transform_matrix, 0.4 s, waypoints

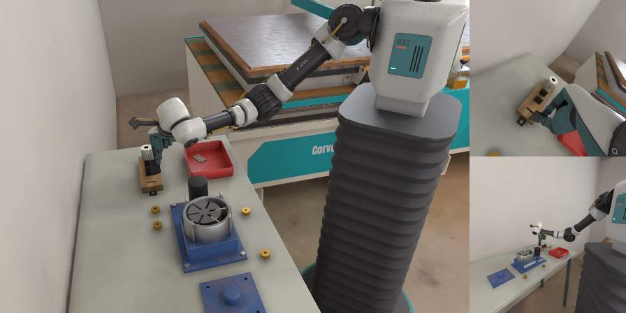R 397 -621 131, 10 -7 -99, -55 -84 0, 0, tips 15 37 125, 17 51 125, 6 44 66, -10 41 58, -21 40 53. Base. Camera 1114 103 754, -72 -44 -53, -52 86 -1
matrix: 0.830 -0.549 0.099 0.397 -0.544 -0.836 -0.070 -0.621 0.121 0.004 -0.993 0.131; gripper: 0.000; thumb: 0.015 0.037 0.125; index: 0.017 0.051 0.125; middle: 0.006 0.044 0.066; ring: -0.010 0.041 0.058; little: -0.021 0.040 0.053
base: 0.000 0.000 0.000

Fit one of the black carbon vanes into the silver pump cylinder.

matrix: 0.967 -0.230 0.113 0.423 -0.228 -0.973 -0.027 -0.527 0.116 0.001 -0.993 0.177; thumb: 0.015 0.046 0.122; index: 0.018 0.049 0.123; middle: 0.006 0.045 0.065; little: -0.021 0.040 0.052
